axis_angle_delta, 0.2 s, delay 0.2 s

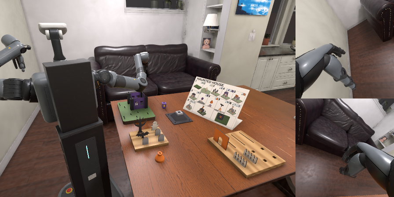R 375 -777 231, 8 -7 -99, 78 -62 11, 23, tips 17 27 123, 25 67 124, 6 66 124, -13 40 66. L 585 168 370, 0 0 -100, -100 0 0, 96, tips 17 13 122, 29 -106 123, 6 -107 125, -18 -107 121. Base. Camera -903 159 673, 72 -56 -42, -61 -79 1

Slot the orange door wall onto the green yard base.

right position: -0.3 0.0 0.1; rotation: 0.11 -0.99 -0.01 0.2; gripper: 2.4; thumb: 0.0 -0.1 0.0; index: 0.0 0.1 0.0; middle: 0.0 0.0 0.0; ring: 0.0 0.1 -0.1
left position: -0.3 0.0 0.2; rotation: -0.01 -1.00 0.01 0.2
base: 0.4 0.0 -0.9
